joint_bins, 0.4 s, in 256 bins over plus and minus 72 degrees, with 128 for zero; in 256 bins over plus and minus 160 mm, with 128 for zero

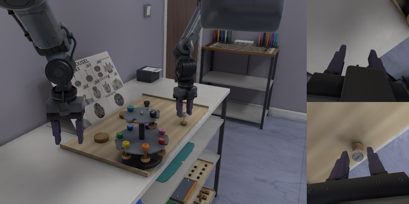R joints 59 65 -123 115 -34 -34 -14, 216 -330 886, 0 0 -100, -64 -77 0, 41. L joints 86 37 -119 102 -59 -10 87, 427 208 1001, 0 0 -100, -91 -41 0, 53. Torso joints 630. Base. Camera -47 820 1420, 31 -87 -38, -94 -34 0

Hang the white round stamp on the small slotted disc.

128 128 128 128 128 128 128 3 128 128 128 128 128 128 128 144 128 128 128 128
